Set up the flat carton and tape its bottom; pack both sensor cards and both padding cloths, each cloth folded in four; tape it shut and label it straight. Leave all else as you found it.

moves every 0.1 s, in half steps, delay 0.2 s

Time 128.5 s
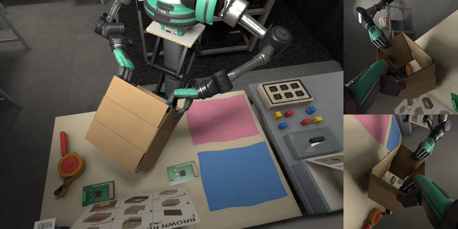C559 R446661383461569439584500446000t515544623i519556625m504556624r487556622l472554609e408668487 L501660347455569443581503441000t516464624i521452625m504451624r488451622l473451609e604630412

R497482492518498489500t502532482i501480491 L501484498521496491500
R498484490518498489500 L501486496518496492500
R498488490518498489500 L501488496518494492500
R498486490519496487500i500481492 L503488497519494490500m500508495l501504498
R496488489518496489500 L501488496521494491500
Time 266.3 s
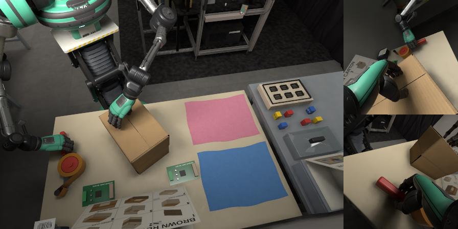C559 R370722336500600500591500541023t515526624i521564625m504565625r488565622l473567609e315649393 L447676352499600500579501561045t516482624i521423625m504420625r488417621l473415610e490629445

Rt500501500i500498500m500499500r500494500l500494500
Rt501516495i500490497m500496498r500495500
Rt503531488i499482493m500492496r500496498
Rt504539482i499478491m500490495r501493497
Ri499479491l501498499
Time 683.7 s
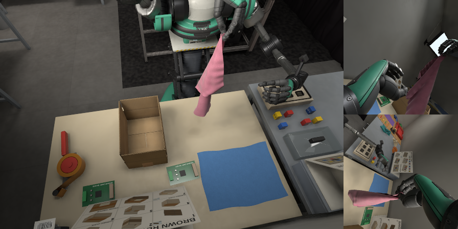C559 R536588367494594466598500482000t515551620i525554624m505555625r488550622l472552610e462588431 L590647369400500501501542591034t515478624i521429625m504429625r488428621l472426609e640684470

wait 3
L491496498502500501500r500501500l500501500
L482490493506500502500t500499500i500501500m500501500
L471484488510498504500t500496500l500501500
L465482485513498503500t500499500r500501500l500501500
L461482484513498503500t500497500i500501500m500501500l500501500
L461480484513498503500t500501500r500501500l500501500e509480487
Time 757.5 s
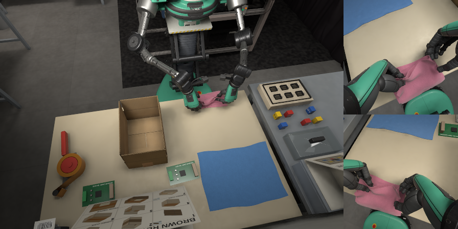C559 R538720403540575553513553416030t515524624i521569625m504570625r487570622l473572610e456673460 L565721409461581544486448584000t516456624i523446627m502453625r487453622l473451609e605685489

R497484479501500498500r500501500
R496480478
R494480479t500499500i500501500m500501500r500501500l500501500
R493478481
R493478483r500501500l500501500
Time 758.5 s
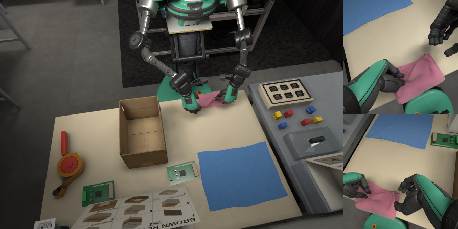C559 R535710393540574553513553416034t514522624i521572625m504572625r487572622l473574610e459668456 L565721409461581544486448584000t516456624i523446627m502453625r487453622l473451609e605685489

R489480491t501499500r500501500l499501500
R492484493
R494488498
hold
hold
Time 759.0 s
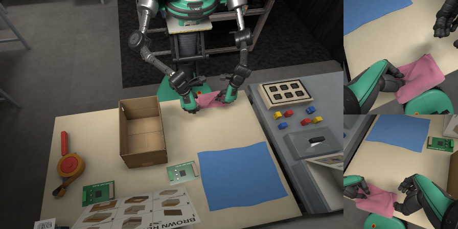C559 R533706391540574553513553416036t515521624i521572625m504572625r487573622l472575610e459666454 L565721409461581544486448584000t516456624i523446627m502453625r487453622l473451609e605685489

hold
R499496504492500501500t500499500i500501500m500501500
R496492510483500501500r500501500l500501500e467502511
R494490516476500500500m500501500
R494488522469498499500t500498500i500501500m500501500r500502500l500502500
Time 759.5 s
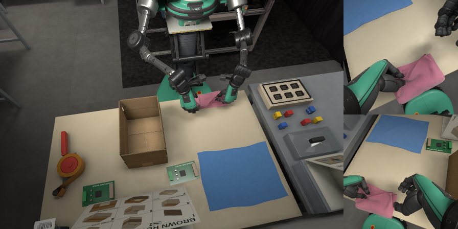C559 R533705391540576551513550414036t515521624i521573625m504573625r487573622l472575610e458666455 L565721409461581544486447584000t516456624i523446627m502453625r487453622l473451609e605685489

R493488526466498500500m500501500
R493488526466498500500i500502500m500502500
R496492526467498498500
R496494526467498498500t500499500r500501500l500501500
R495494527466498500500
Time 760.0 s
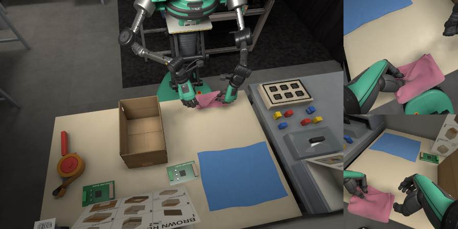C559 R531702396540588527514524404040t515519624i521574625m504575625r487575622l472577610e445668461 L565721409461581544486447584000t516456624i523446627m502453625r487453622l473451609e605685489

R495494527466498500500t500498500i500501500m500501500r500502500l500502500
R496496529466498500500
R495498530467498498500i500502500m500502500
R497500531467498498500
R495500530466498500500t500498500i500502500r500501500l500501500
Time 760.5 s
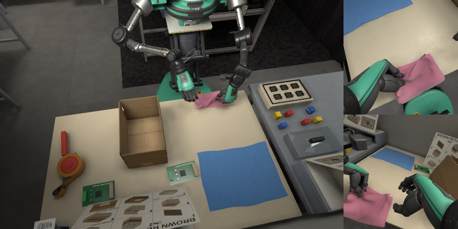C559 R530701402540592500515493401043t515517624i521576625m504576625r487577622l472579610e435670469 L565721409461581544486447584000t516456624i523446627m502453625r487453622l473451609e605685489

R497500531466500500500e474510533
R498502533467500498500t500498500m500501500r500502500l500502500
R498506536467502498500i500501500
R498508538466502497500t500498500i500502500m500502500r500502500l500502500
R501510541464502498500
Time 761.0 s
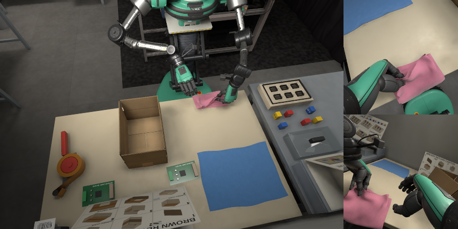C559 R529701409541587473515464408047t515515624i521578625m504578625r487578622l472581610e427673479 L565721409461581544486447584000t516456624i523446627m502453625r487453622l473451609e605685489

R501512541464502498500m500502500r500502500l500502500
R504512541466504497500
R504514541467504498500t500498500i500502500m500502500r500502500e503530545
R507516541467504498500e506528542
R507518538464502498500t500498500r500502500l500501500
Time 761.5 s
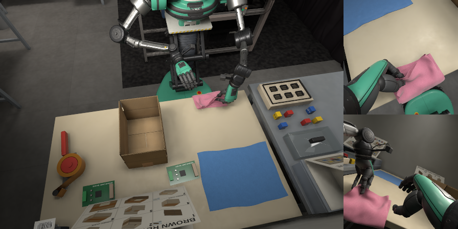C559 R529703419542574446512437423051t515514624i521580625m504580625r487581622l472583610e425681491 L565721409461581544486448584000t516456624i523446627m502453625r487453622l473451609e605685489

R508520536464502498500
R510522535464504498500t500498500i500501500m500502500l500502500
R511522530466504497500
R512524526467504498500t500498500i500502500r500502500l500502500 L500500500
R514526520467504498500
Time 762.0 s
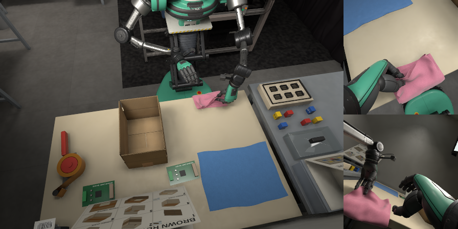C559 R531707428540553425509417446056t515511624i521582625m503582625r487583622l472585610e428688502 L565721409461581544486448584000t516456624i523446627m502453625r487453622l473451609e605685489

R518530519466506497500t501498500i500502500m501502500
R524538518466506497500
R528546519466506497500t500498500i500502500m500502500r500501500l500501500
R531552516467508495500 L500500500502500501500
R532554515467508495500i500502500m500501500r500502500l500502500
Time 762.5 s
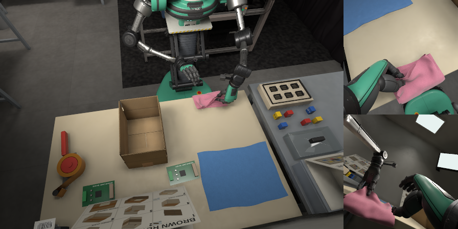C559 R536714433537527411505404473060t515509624i521584625m504585625r487585622l472587610e437696504 L565721409461581544486448584000t516456624i523446627m502453625r487453622l473451609e605685489

R531550511469506497500m500501500
R530544505471506496500
R529532488479506497500
R526524473483504498500
R520516467490502499500l500501499
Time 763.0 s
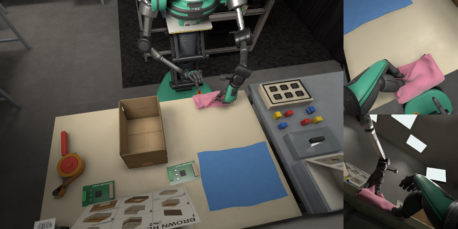C559 R544725435532499405499400501063t515508624i521586625m504586625r487587622l472588609e458704502 L565721409461580545487447584000t516456624i523446627m502453625r487453622l473451609e605685489

R515510473494502500500
R507504485497502500500l500502499
Rl499504499
hold
hold
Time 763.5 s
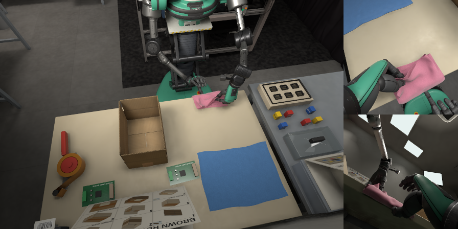C559 R548728429530491405499400509063t515508624i521586625m504586625r487587622l473586610e472705497 L565721409461580545487447584000t516456624i523446627m502453625r487453622l473451609e605685489

Rl499500500
Rl500499500
R500502497t500499500m500501500r501501500
R502504494498500499500
R502504491496502499500t500498500i500502500m500502500r500502500l500502500
R504504490496502499500t500498500
R504504490496502499500
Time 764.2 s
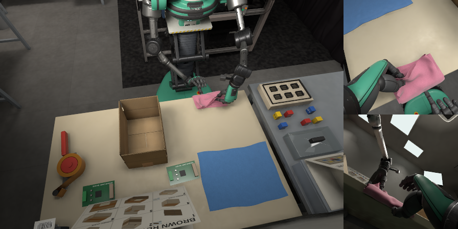C559 R548728429530491405499400509064t515507624i521586625m504587625r488587622l472589609e473705497 L565721409461580545487447584000t516456624i523446627m502453625r487453622l473451609e605685489

R504504490496502499500
R504500490
R502500489498500499500
R502500489
R504500490
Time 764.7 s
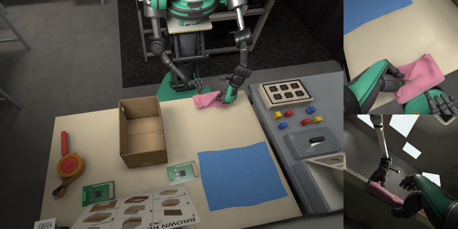C559 R549729426529487405498401513067t515506624i521588625m504588625r487589622l472591609e480704495 L565721409461580545487447584000t516456624i523446627m502453625r487453622l473451609e605685489

R505498488497500500500
R504498490t500503500i500497500m500498500r500499500l500497501
R501496496t500504500m500499500r500497500
R497494503t501512500i500493500m500497500l500497500
R496494507t500501500i500499500m500499500r500497500l500498500
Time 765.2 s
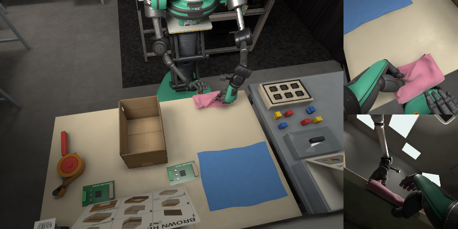C559 R549729423529485405497401515067t515506624i521588625m504588625r487589622l472590609e483703493 L565721409461580545487447584000t516456624i523446627m502453625r487453622l473451609e605685489

R498492509t500507500i500496500m500497500r500493500l500494500
R499488507t500507500i500496500m500496500r500492500l500493500
R499488504t500509500i500495500l500495500
R499486502500500500500t500509499i500495500m500497499r500496500l500497500
R499486502502500501500t500508499i500494500m500495500r500496500l500496500
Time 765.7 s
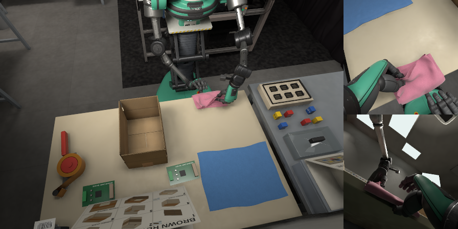C559 R549727424529485405498401515054t515513624i521581625m504584625r487580622l473582610e480703494 L565721409461580545487447584000t516456624i523446627m502453625r487453622l473451609e605685489

R499488502t500498500i500498500m500497500r500498500l500498500
R500490500i500499500m500496500
R500492500501500498500m500497500
hold
hold
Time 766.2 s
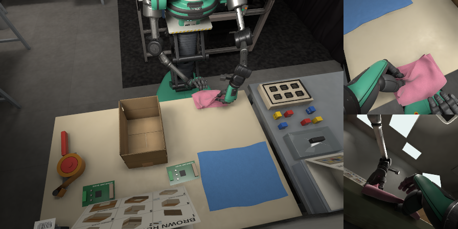C559 R549724424529486405498401514042t515520624i521575625m504578625r487576622l473578609e475704494 L565721409461580545487447584000t516456624i523446627m502453625r487453622l473451609e605685489

hold
R500500500t500503500i500498500m500497500r500498500l500498500
R501502498502500501500t500507499i500497500m500498500r500495500l500495500
R501504498t500502500i500499500r500497500l500499500
R501506498503500500500t500505500i500494500m500494500r500494500l500496500
R501506498503500500500t500506500i500493500m500493500r500497500l500496500
